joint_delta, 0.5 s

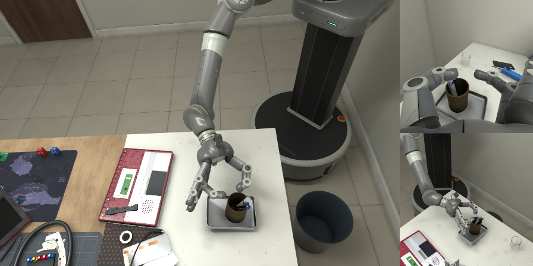R joints 24 88 45 61 41 52 -62, 845 233 162, 40 90 -17, 92 -39 9, 32, tips 0 -29 158, 30 124 157, 0 26 160, -30 122 159. Torso joints 817. Camera 1093 479 927, -35 -49 -80, -72 68 -11

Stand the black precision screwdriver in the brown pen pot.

R603386516680534479479499t500500500i500500500m500500500r500503497
